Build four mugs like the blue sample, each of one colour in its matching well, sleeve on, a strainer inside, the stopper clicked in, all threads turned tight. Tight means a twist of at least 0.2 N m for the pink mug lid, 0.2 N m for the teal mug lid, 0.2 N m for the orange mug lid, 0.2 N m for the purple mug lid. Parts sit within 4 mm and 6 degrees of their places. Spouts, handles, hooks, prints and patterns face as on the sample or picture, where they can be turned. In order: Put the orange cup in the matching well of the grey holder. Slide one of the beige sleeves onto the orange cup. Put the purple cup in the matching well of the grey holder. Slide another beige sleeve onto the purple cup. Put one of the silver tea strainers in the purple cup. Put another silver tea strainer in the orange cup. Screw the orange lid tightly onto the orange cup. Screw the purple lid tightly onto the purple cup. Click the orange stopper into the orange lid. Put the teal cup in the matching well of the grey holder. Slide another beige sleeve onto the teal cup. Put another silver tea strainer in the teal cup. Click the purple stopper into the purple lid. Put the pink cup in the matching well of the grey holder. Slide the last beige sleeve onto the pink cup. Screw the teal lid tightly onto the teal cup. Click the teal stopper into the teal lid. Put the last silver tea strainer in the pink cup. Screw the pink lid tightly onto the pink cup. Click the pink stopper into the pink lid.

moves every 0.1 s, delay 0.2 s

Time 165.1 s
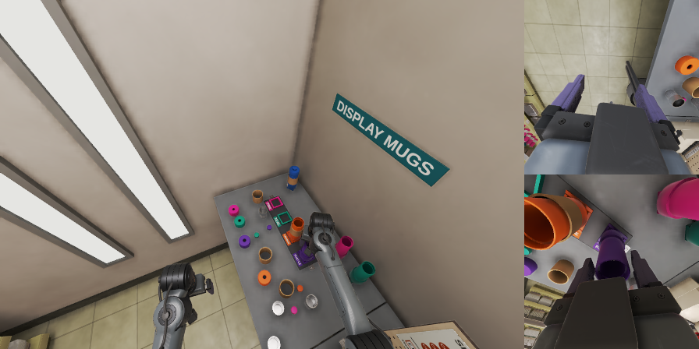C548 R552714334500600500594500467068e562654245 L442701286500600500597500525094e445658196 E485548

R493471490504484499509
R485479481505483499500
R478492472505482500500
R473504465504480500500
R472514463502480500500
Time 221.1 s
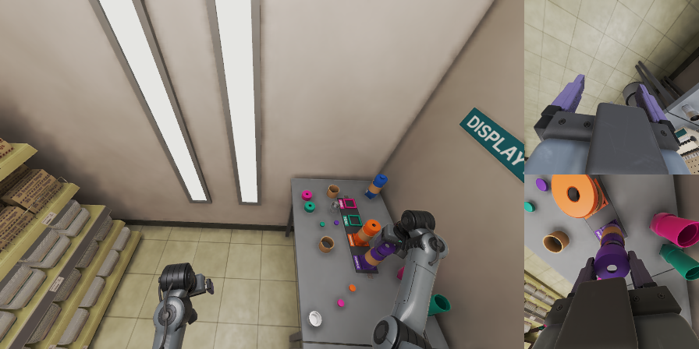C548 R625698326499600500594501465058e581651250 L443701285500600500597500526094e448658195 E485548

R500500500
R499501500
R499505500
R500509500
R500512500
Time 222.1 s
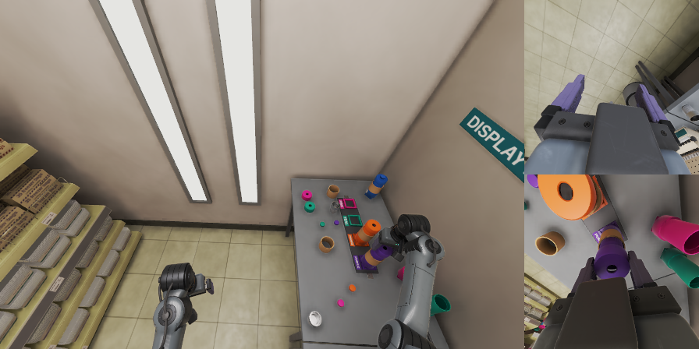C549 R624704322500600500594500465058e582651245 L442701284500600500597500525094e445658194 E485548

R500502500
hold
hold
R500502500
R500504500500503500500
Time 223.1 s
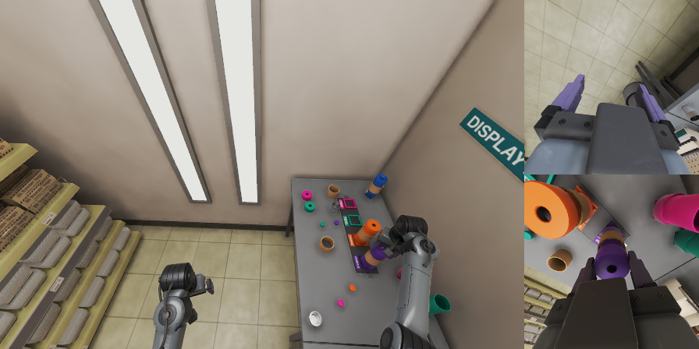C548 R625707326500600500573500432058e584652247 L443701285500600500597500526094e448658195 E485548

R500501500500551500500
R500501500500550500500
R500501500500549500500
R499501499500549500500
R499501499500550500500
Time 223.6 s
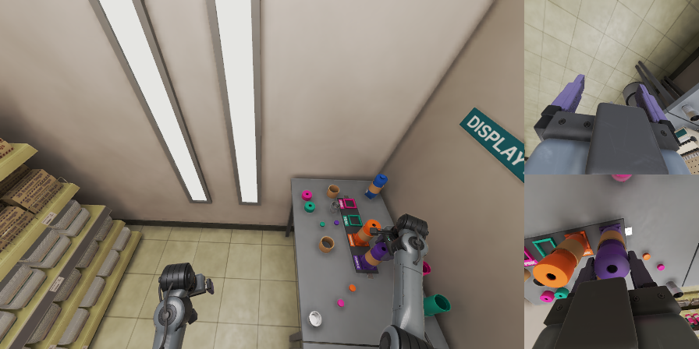C548 R625707326500600500486500401058e583652246 L443701285500600500597500526094e448658195 E485548

R499501500500550500500
R500501500500550500500
R500501500500549500500
R499501500500549500500e501498505
R499501500500550500500
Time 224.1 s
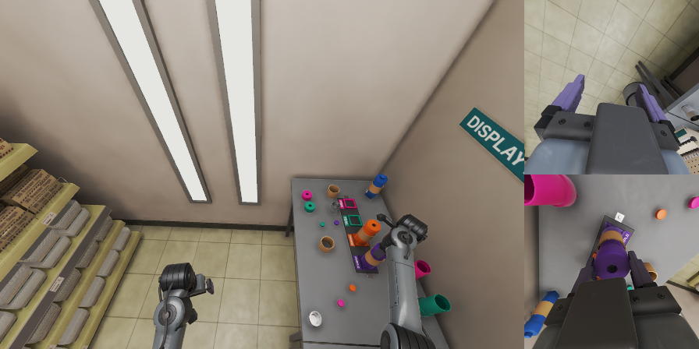C548 R625707326500600500411500454058e584652247 L443701285500600500597500526094e448658195 E485548

R500501500500550501500
R499501500500549501500
R499501500500547500500e500496508
R499501500500534500500
R500501500500519501500
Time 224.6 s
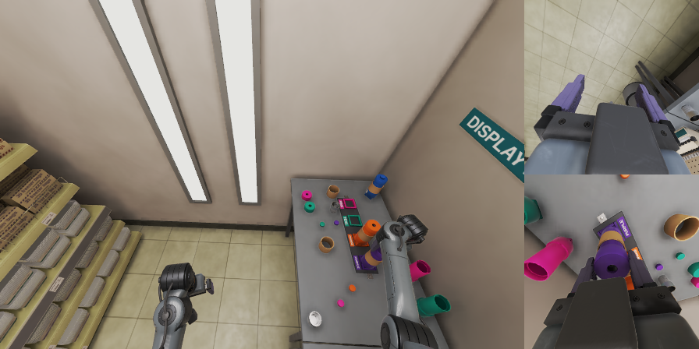C548 R625707326500600500411500545058e585650251 L443701285500600500597500526094e448658195 E485548

R499501500500508501500
R499501500
R499501500500500500500
hold
hold
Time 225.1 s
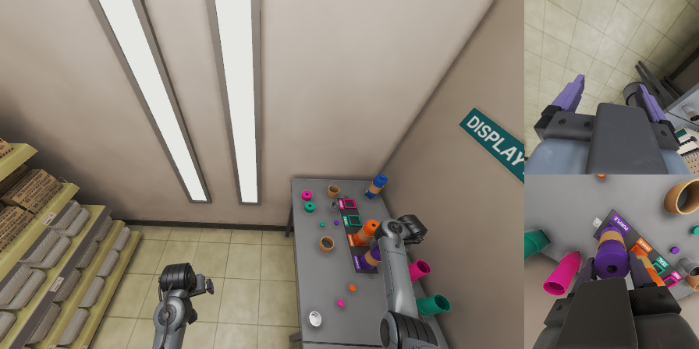C548 R625707326500600500426500567058e585649253 L443702285500600500597500526094e448658195 E485548

R499501500500499501510
R499501500500499501509
hold
hold
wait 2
R501499501500496500500
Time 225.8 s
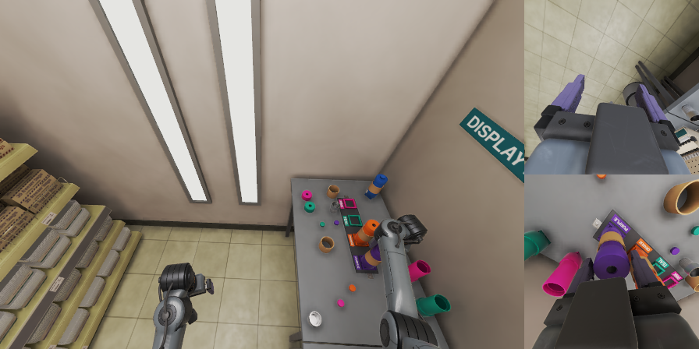C549 R624707322500600500427500568067e583648250 L442701284500600500597500525094e445658194 E485548

R500500500500478500500
R500500500500458500500
R500500499501449500500
R500500500501448500500
R500500500500448500500
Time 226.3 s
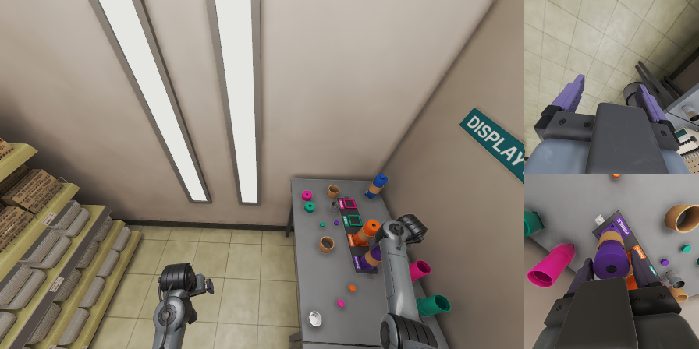C548 R625707326500600499408500539067e585650252 L443702285500600500597500526094e448658195 E485548

R500500500500448500500
R501500500500448500500
R500500500501448500500
R500500500501448500500
R500500500500448500500
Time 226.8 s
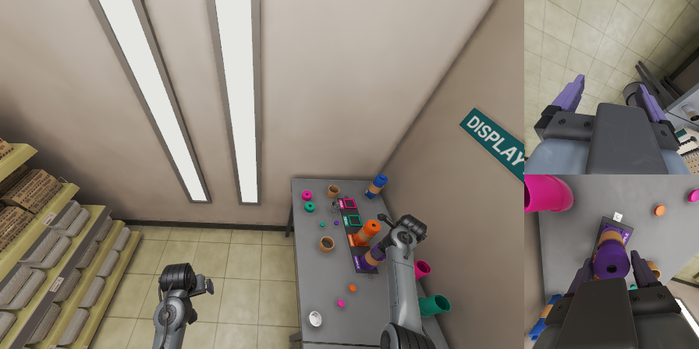C548 R625707326500600499418500443067e584652247 L443702285500600500597500526094e448658195 E485548

R500500500500448500500
R500500500500448500500
R500500500500448500500
R500500500500448501500
R500500501500448501500
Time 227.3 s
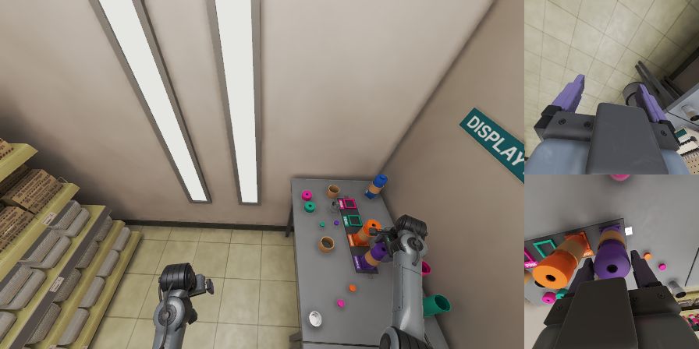C548 R625707326500600500503500400067e583653245 L443702285500600500597500526094e448658195 E485548

R500500500500448500500
R500499500500448500500
R500499500500448500500e506496508
R500500501500448500500
R501500500500448500500
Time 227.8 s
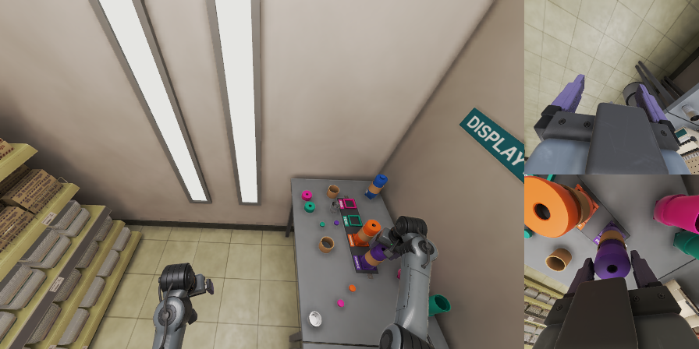C549 R624707322500600500585500448067e582651244 L442701284500600500597500525094e445658194 E485548

R500500500500449500500
R499500500500449500500
R500500500500448500500
R500500500500448501500
R500500500500448501500e508494507
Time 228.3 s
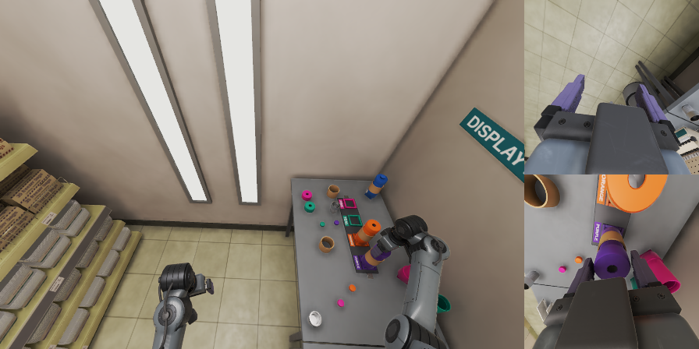C549 R624707322500600500590500543067e586649248 L442701284500600500597500525094e445658194 E485548

R500500500500448500500e503498503
R499500500500448500500e500500500
R500500500500448500500e500500500
R500500500500448500500e500500500
R500500500500448500500e499501499
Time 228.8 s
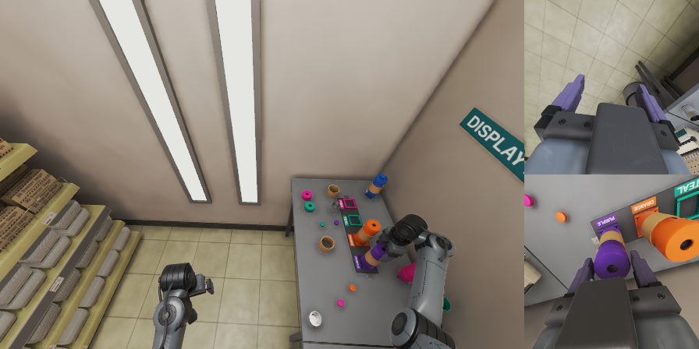C548 R625707326500600500511500599067e591647253 L443701285500600500597500526094e448658195 E485548

R499500500500448500500e498501499
R500500500500451500500e501500500
R501500500500470500500
R501499500501489500500
hold
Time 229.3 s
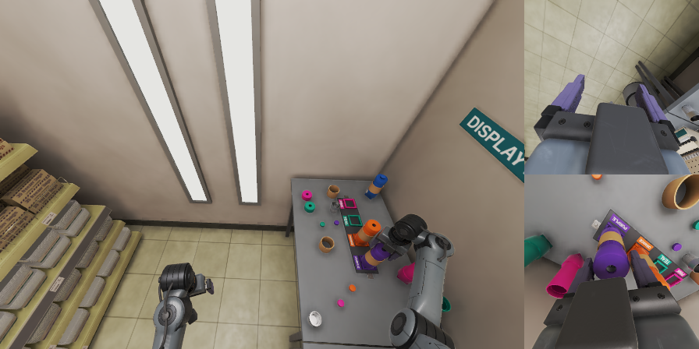C549 R624707322500600500425500566067e590647250 L442701284500600500597500525094e445658194 E485548

R499501500500500500488
hold
R500500500
hold
hold
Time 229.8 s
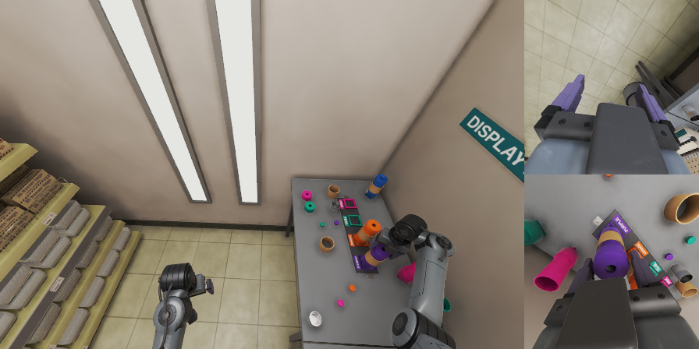C549 R624707322500600500419500558065e590646250 L442701284500600500597500525094e445658194 E485548

hold
R500500500500522500500
R500500500500544500500
R500501500500551500500
R500501500499551500500
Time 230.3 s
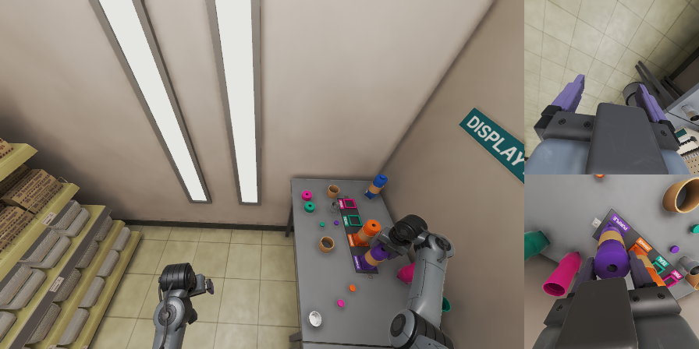C548 R625707326500600500434499575059e591648253 L443702285500600500597500526094e448658195 E485548

R500501500499552500500
R499501499500552500500
R499501499500551500500
R499501500500551500500
R500501500499551501500
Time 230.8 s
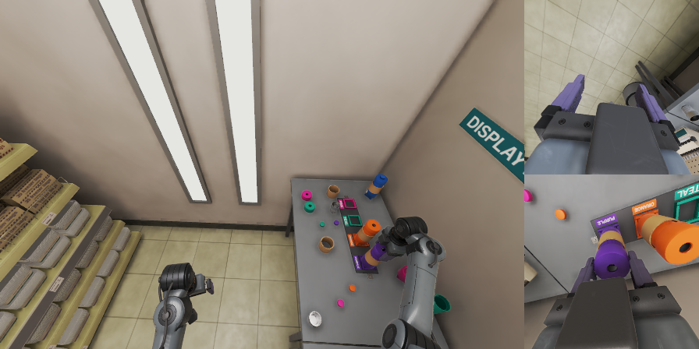C548 R625707326500600501526499597059e586651248 L443702285500600500597500526094e448658195 E485548

R499501500500551501500
R499501500500551500500
R499501500500551500500
R500501500500551501500
R500501500500551501500
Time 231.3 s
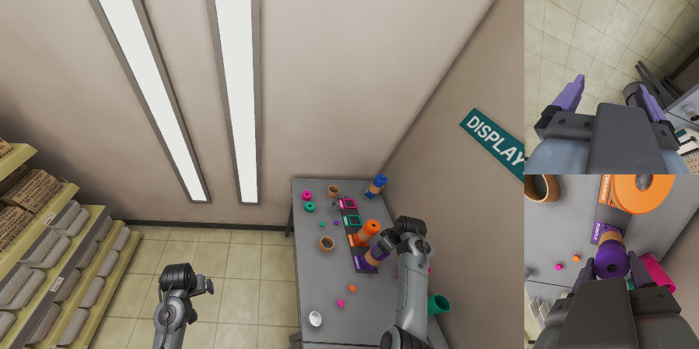C548 R625707326501600500595499532059e584652246 L443702285500600500597500526094e448658195 E485548

R499501500500551501500
R499501500500551501500
R499501500500551501500
R499501500500551501500
R499501500500552501500
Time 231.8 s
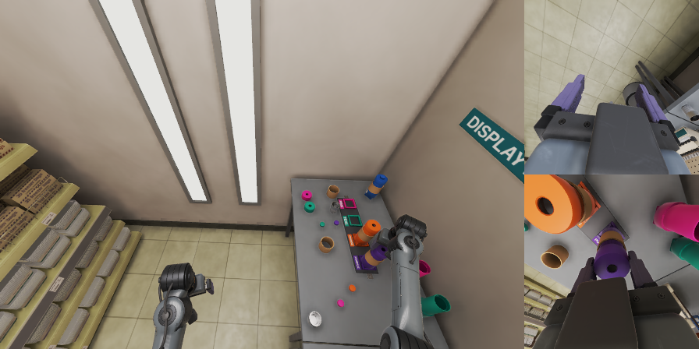C548 R625708326500600500579500439059e583652246 L443702285500600500597500526094e448658195 E485548

R500501501501552501500
R500501501501551500500
R500501501500551500500
R500501501500551500500
R500501500501551500500
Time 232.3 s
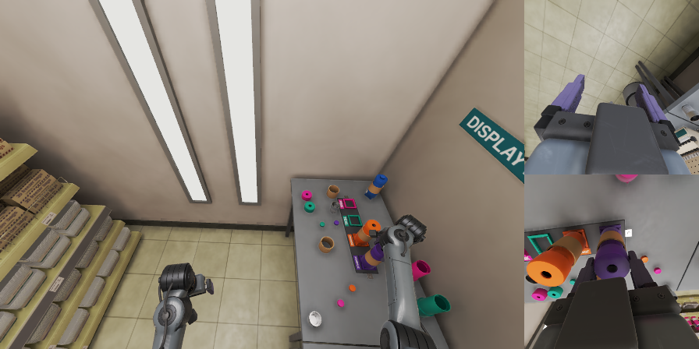C548 R625708326500600500493500400059e584651249 L443702285500600500597500526094e448658195 E485548

R500501500501551500500
R500501500500551500500
R500501500500552500500
R500501500500552500500e498496509
R500501500500551500500e499499503
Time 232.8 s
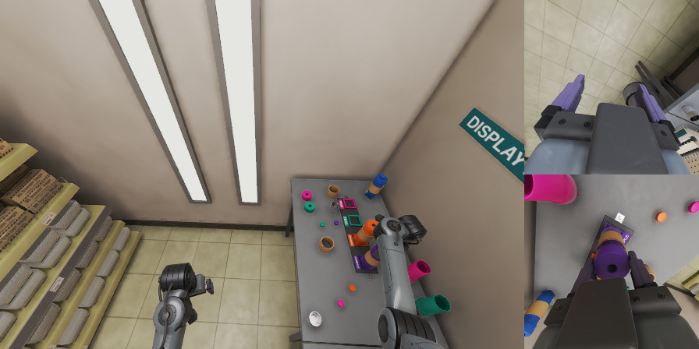C548 R625708326500600500413500450059e584648255 L443702285500600500597500526094e448658195 E485548

R500501500500551500500e499500500
R500501500500552500500e500500499
R500501500500550500500e499500500
R499500500500536500500
R499500500500521500500e500500500
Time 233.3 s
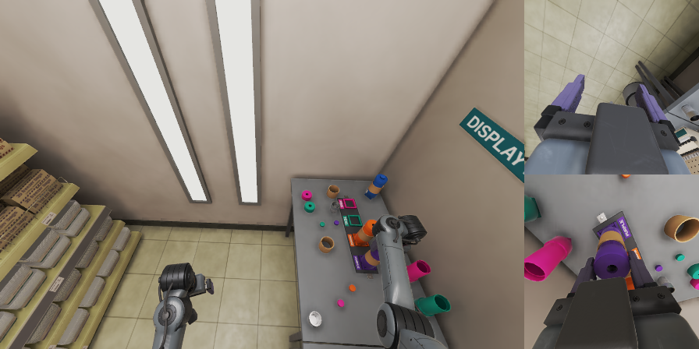C548 R625708326500600500410500544059e584647257 L443702285500600500597500526094e448658195 E485548

R500500500500510500500
hold
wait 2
R500500501500501500516
hold
hold
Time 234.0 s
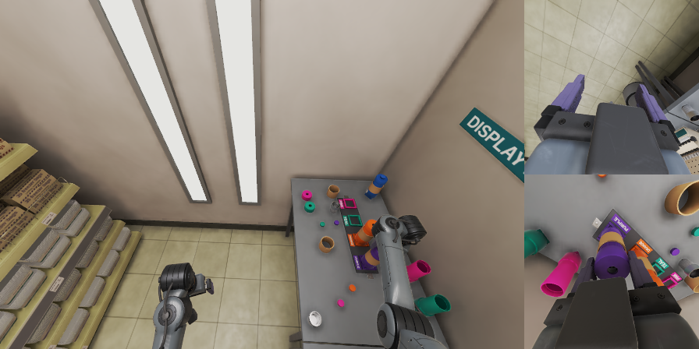C549 R624708322500600500426500567058e582646254 L442701284500600500597500525094e445658194 E485548

R500500500
hold
hold
hold
hold
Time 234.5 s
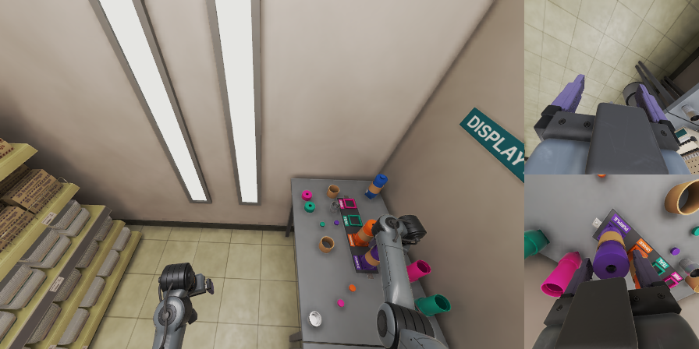C548 R625708326500600500425500567074e584647257 L443701285500600500597500526094e448658195 E485548

R500495500500497500500
R500487500500492500500
R499480497500486500500
R493475492500479500500e522507471
R483478482500474501466
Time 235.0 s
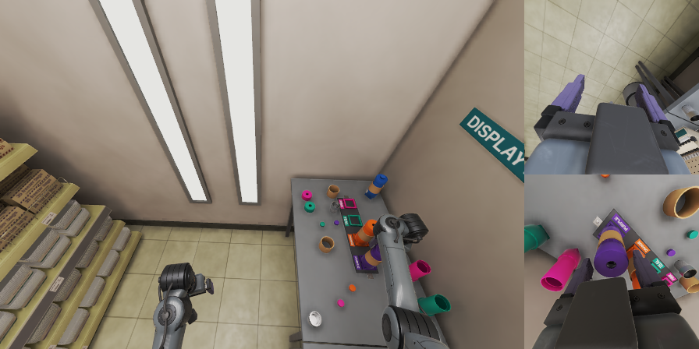C549 R624704322500600500421500561074e585647253 L442701284500600500597500525094e445658194 E485548

R471488470500470501500
R467501466500469500500
R469513468500469500500
R474526474499469501500
R480539480499468501500
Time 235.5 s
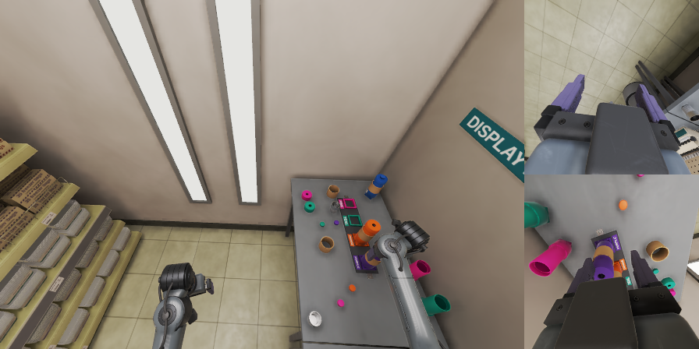C548 R613698313501600500401500512060e594653235 L443702285500600500597500526094e448658196 E485548

R484548484500468500500
R486551485500468500500
R486550486500468500500
R487547488501470500500
R490539490501475500500
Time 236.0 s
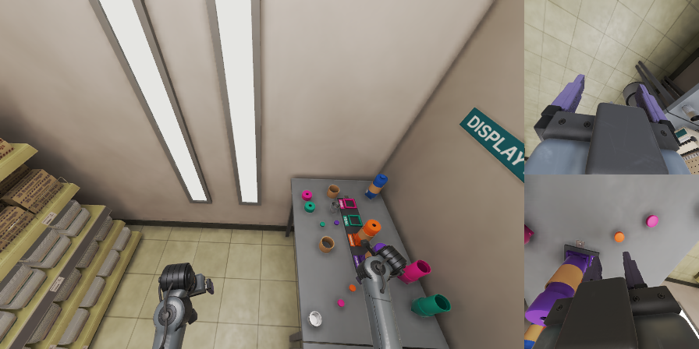C549 R602721299499600499411499454040e571658222 L442701284500600500597500525094e445658194 E485548

R495527494500483499500
R499515498500491499500
R500506500
R500501500500499500500
hold
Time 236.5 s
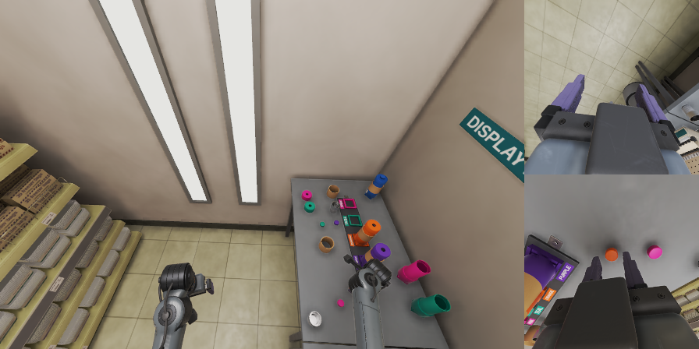C548 R599737299500600500433500426040e560658224 L443701285500600500597500526094e448658195 E485548

hold
hold
R500506500
R500512500
R500513500
R500511501
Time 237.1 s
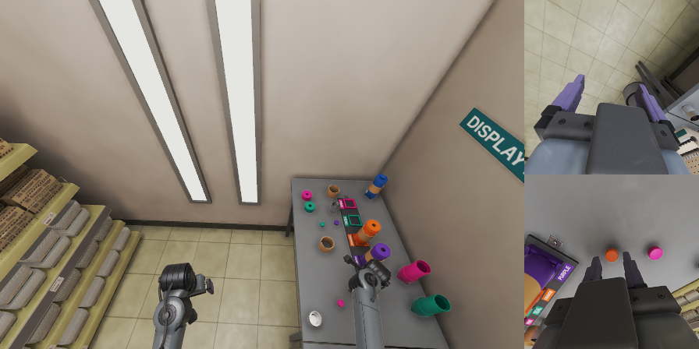C549 R598738295500600500432500426040e558658222 L442701284500600500597500525094e445658194 E485548

R500506501
hold
hold
R500500499501500500481
hold
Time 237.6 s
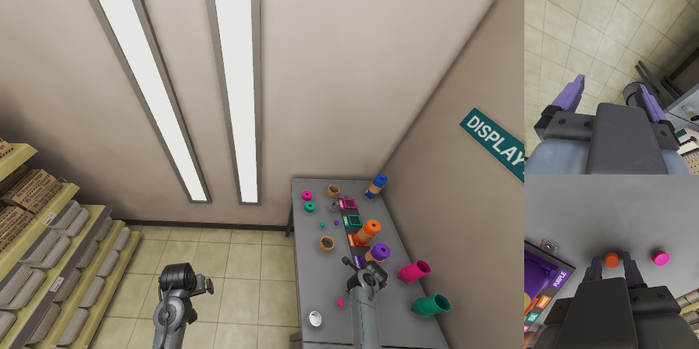C549 R598742296500600500433500426040e557657224 L442701284500600500597500525094e445658194 E485548

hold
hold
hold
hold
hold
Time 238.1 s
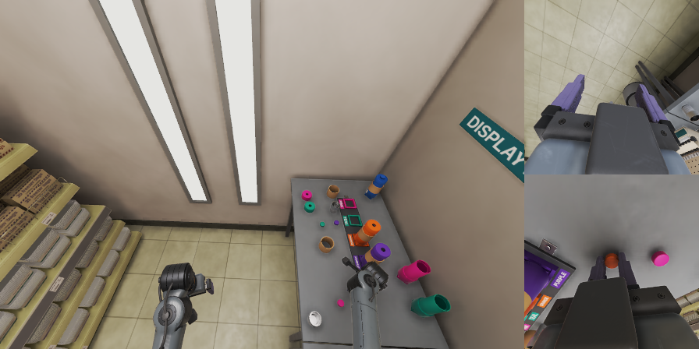C549 R598742296500600501432500426024e556657224 L442701284500600500597500525094e445658194 E485548

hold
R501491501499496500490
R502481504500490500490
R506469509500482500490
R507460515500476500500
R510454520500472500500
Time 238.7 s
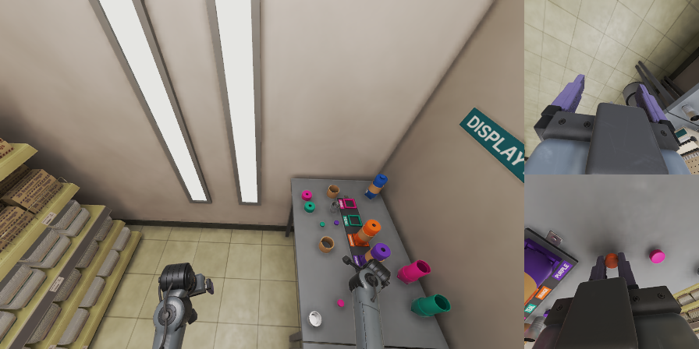C549 R599737297500600500441500419024e558658222 L442701284500600500597500525094e445658194 E485548

R512452523500470500500
R513453526500470500500
R513454528500471501490
R514455529500470501490
R515457530500470500490
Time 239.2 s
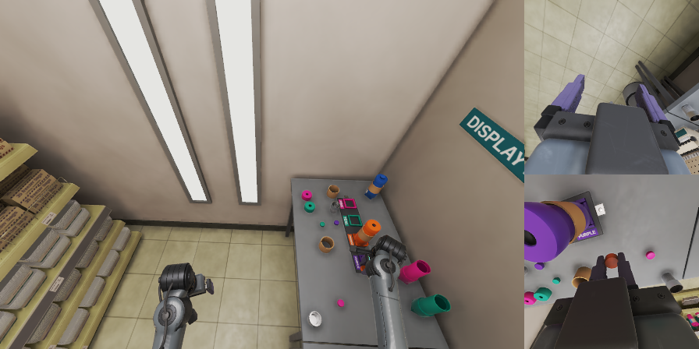C548 R606712312500600500493500400023e574658227 L443702285500600500597500526094e448658195 E485548

R518467535500470500500
R521478541500470500500
R523488546500471500500
R524495548500471500500
R523500546501471500500
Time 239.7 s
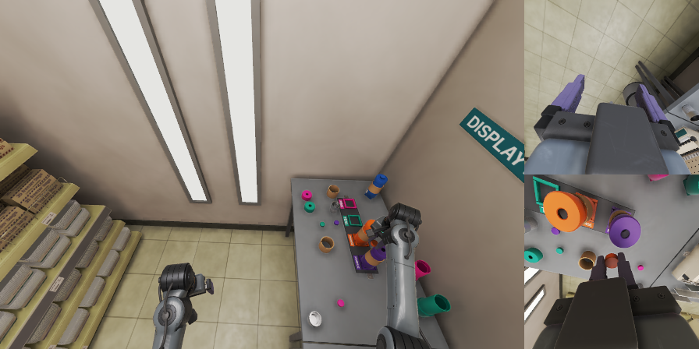C549 R615693328500600500547500412023e580652243 L442701284500600500597500525094e445658194 E485548

R520502541501473500500
R514506529501479500500
R508508516501486499500
R503508505501493499500
hold
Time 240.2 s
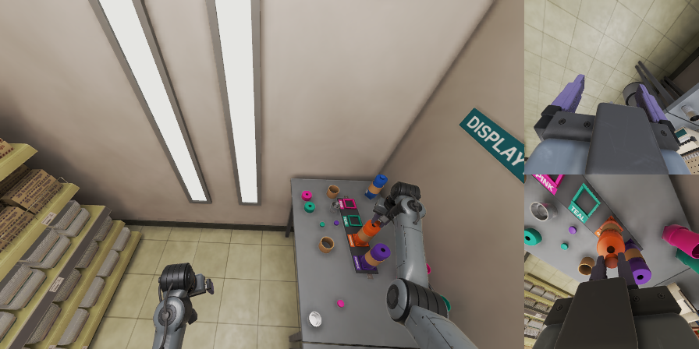C548 R626695352499600500583500445023e590638268 L443701285500600500597500526094e448658195 E485548

R500501500
hold
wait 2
R500503500499500501500
R500507501
R501508501
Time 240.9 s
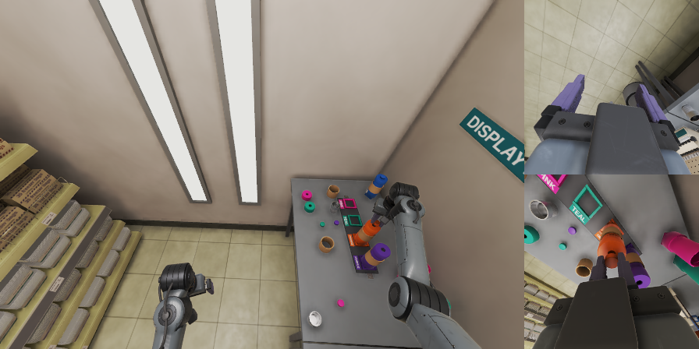C549 R626696349500600500585500447023e590636266 L442701284500600500597500525094e445658194 E485548

R500507500
R500507500
R500507500
R500508500
R500509499
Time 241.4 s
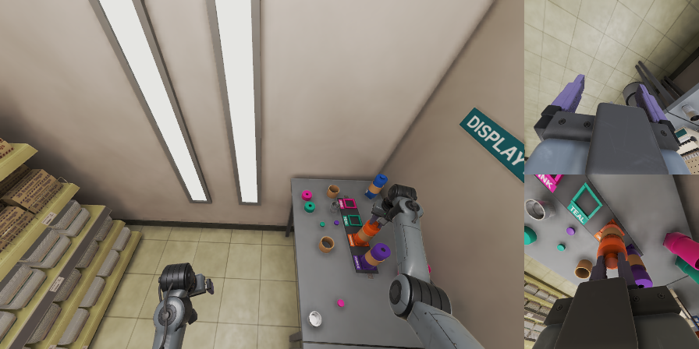C548 R626700353499600500585500448023e592636270 L443701285500600500597500526094e448658195 E485548

R499512498
R498515497
hold
hold
R497509494
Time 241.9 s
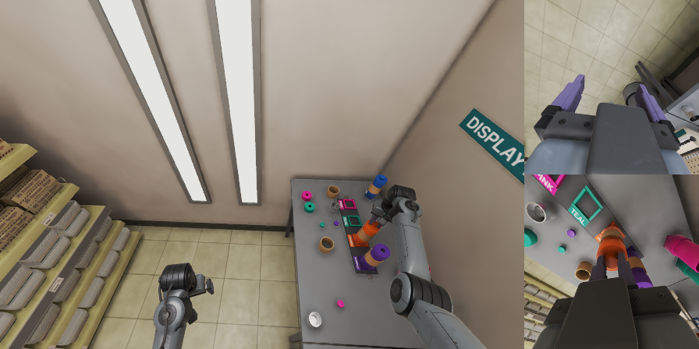C548 R627701354499600500585501448023e592635271 L444702286500600500597500526094e448658195 E485548

R497504495
R498500496
R499496498
hold
hold
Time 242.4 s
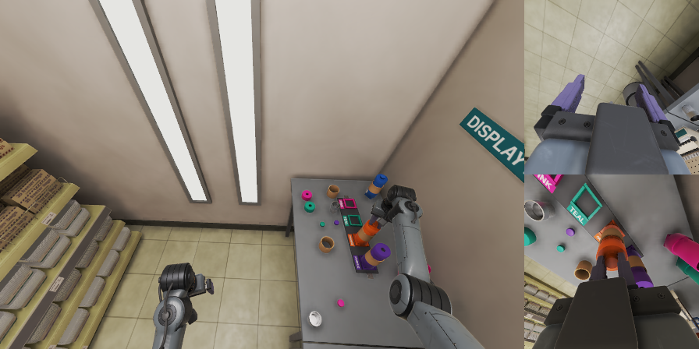C548 R626701353499600500585501448023e592636270 L443701285500600500597500526094e448658195 E485548

hold
R500500500
R500502500500500500517
hold
hold
